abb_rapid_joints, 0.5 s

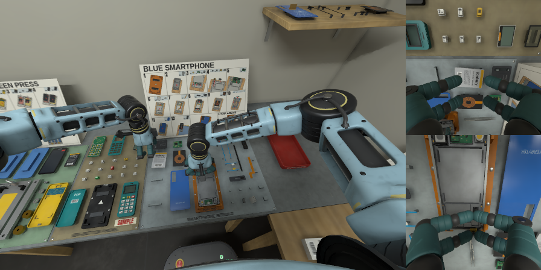R joints 88 20 -113 99 83 -68 -10, 413 -36 30, 0 0 -100, -2 100 0, 0, tips 19 -7 109, 19 6 109, -19 9 109, -19 -9 110. L joints 94 34 -112 88 -86 70 51, 512 157 75, 0 0 -100, 100 -2 0, 31, tips 19 23 109, 19 -24 109, -19 -24 109, -19 24 109. Torso joints 687. Base. Head -8 50. Camera 130 -9 600, 64 -8 -77, -13 -99 0
T_ROB_R: MoveAbsJ [87.6,20.2,-112.5,99.1,83.3,-67.5,-10.1], vmax, fine, tool0;
T_ROB_R: g_MoveTo 0.0;
T_ROB_R: Set_thumb [18.6,-6.7,108.6];
T_ROB_R: Set_index [18.6,6.4,108.7];
T_ROB_R: Set_middle [-18.6,9.1,109.5];
T_ROB_R: Set_ring [-18.6,-9.2,109.5];
T_ROB_L: MoveAbsJ [93.7,33.9,-112.0,87.6,-85.9,70.1,51.5], vmax, fine, tool0;
T_ROB_L: g_MoveTo 30.7;
T_ROB_L: Set_thumb [18.6,23.2,109.0];
T_ROB_L: Set_index [18.6,-23.7,109.1];
T_ROB_L: Set_middle [-18.6,-23.7,108.9];
T_ROB_L: Set_ring [-18.6,23.5,108.7];
Set_torso [687.4];
Set_base [0.0,0.0,0.0];
Set_head [-7.5,50.0];

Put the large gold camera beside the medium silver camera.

T_ROB_R: MoveAbsJ [86.5,19.7,-112.8,99.2,82.3,-66.9,-7.6], vmax, fine, tool0;
T_ROB_R: Set_thumb [18.6,-5.8,107.6];
T_ROB_R: Set_index [18.6,5.1,107.9];
T_ROB_R: Set_middle [-18.6,6.2,107.8];
T_ROB_R: Set_ring [-18.6,-6.2,107.8];
T_ROB_L: MoveAbsJ [93.7,33.9,-112.0,87.6,-86.0,70.1,51.5], vmax, fine, tool0;
T_ROB_L: g_MoveTo 30.6;
T_ROB_L: Set_thumb [18.6,23.3,109.0];
T_ROB_L: Set_index [18.6,-23.7,109.0];
T_ROB_L: Set_middle [-18.6,-23.8,108.8];
T_ROB_L: Set_ring [-18.6,23.6,108.6];
Set_base [0.1,0.0,0.0];
